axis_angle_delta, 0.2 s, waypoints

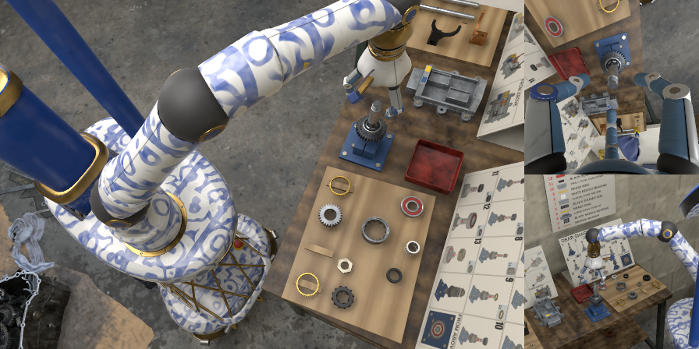R 379 454 227, 3 5 -100, -81 59 0, 72, tips 0 -44 146, 38 22 147, -39 22 147. Base. Camera 511 -13 919, -32 27 -91, 83 55 -13

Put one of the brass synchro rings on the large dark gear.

position: 0.0 -1.8 3.5; rotation: 0.70 -0.65 0.29 8.5; gripper: 6.4; thumb: 0.0 0.5 0.0; index: -0.4 -0.3 0.0; middle: 0.4 -0.2 0.0
base: 0.0 0.0 0.0
